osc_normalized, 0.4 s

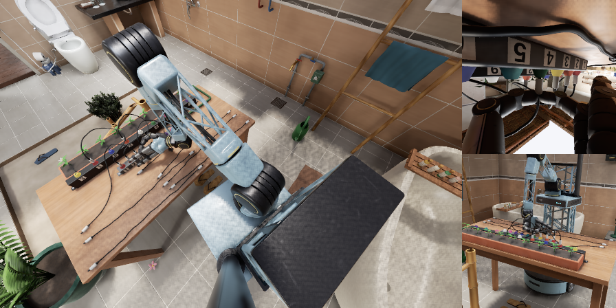R 689 282 81, 60 77 -23, -79 61 -2, 0, tips 0 -14 156, 30 108 170, 0 10 158, -30 109 169. Base. Camera -9 162 830, 39 -30 -87, -61 -79 0

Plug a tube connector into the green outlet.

[-0.003, -0.007, -0.076, 0.000, 0.000, 0.000, 1.00, 0.000, 0.000, 0.000, 0.000, -0.007, 0.004, 0.000, 0.000, 0.000, 0.000, -0.034, 0.015, 0.000, 0.000, 0.000]
